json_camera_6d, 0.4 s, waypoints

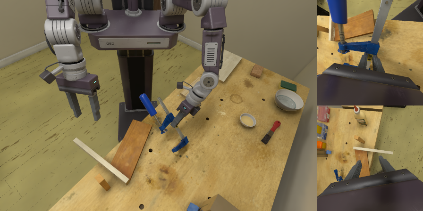R -243 31 575, -1 82 57, -97 -15 19, 62. L 76 81 777, -43 69 59, 55 -32 77, 19. Camera 776, 6 -60 -80
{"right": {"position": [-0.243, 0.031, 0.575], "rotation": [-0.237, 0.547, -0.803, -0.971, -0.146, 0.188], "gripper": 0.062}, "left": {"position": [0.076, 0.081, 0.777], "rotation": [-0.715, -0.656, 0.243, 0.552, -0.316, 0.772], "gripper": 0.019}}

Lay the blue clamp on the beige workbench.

{"right": {"position": [-0.243, 0.030, 0.575], "rotation": [-0.237, 0.547, -0.803, -0.971, -0.146, 0.188], "gripper": 0.062}, "left": {"position": [0.156, 0.124, 0.781], "rotation": [-0.602, -0.627, 0.495, 0.752, -0.236, 0.616], "gripper": 0.000}}
